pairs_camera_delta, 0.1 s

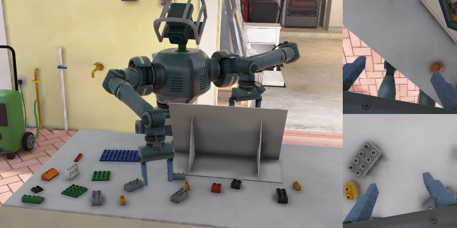R -45 222 1443, 6 99 13, -95 10 -31, 76. L 306 6 1802, -1 94 33, -93 11 -34, 110. Base. Camera 737, 1 -94 -33

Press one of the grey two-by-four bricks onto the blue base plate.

R: position x=-44 y=-4 z=-12 rotation rx=-2.2 ry=+2.0 rz=+0.4 | L: position x=+0 y=+0 z=+0 | base forward=+0 left=+0 turn_left=+0.0
